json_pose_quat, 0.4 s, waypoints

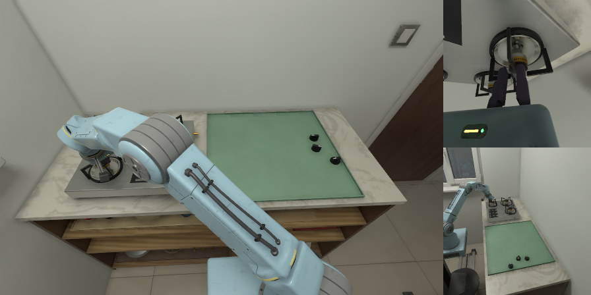R 471 577 1000, 24 23 -94, -70 72 0, 16. Base. Camera 20 180 1541, 68 -4 -73, -5 -100 0
{"arm": {"position": [0.471, 0.577, 1.000], "rotation": [0.156, -0.371, 0.913, 0.062], "gripper": 0.016}, "base": [0.000, 0.000, 0.000]}

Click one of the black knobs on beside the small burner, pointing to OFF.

{"arm": {"position": [0.484, 0.521, 1.028], "rotation": [0.157, -0.373, 0.912, 0.065], "gripper": 0.022}}
